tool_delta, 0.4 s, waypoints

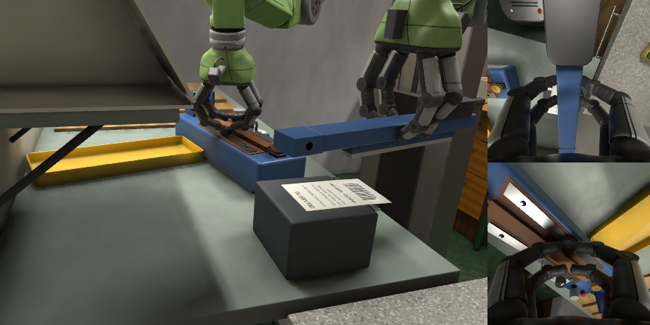R -19 215 764, 3 99 17, -98 0 20, 16, tips 19 -17 131, 18 15 130, -18 10 128, -18 -10 128. L 203 131 518, 0 100 0, 52 0 -86, 29, tips 19 22 146, 18 -22 145, -18 -22 146, -18 22 146. Base. Camera 292, 2 35 94, 100 -5 0

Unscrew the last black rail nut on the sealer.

R502489502511500567507t500496500i500503500m500503500r500497500 L500500498500500500485t500467484i500546471m501546470r501455474 B501500500
